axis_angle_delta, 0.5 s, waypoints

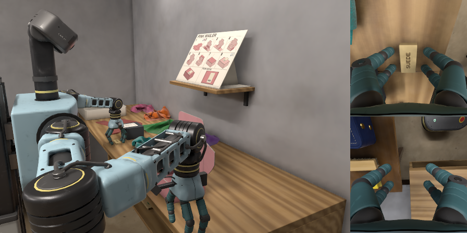R 307 -362 122, 0 0 -100, 2 100 0, 59, tips 19 -37 131, 19 38 131, -19 38 131, -19 -38 131. L 414 643 15, 0 0 -100, -100 0 0, 49, tips 19 33 131, 19 -33 131, -19 -33 131, -19 33 131. Base. Camera 18 -870 528, 44 86 -24, 89 -46 0

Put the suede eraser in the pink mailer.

right gripper: 5.9; thumb: 0.0 0.0 0.0; middle: 0.0 0.0 0.0; ring: 0.0 0.1 0.0
left position: 0.0 -0.1 0.0; gripper: 3.0; thumb: 0.0 -1.2 0.0; index: 0.0 1.2 0.0; middle: 0.0 1.2 0.0; ring: 0.0 -1.2 0.0
base: 0.0 0.0 0.0
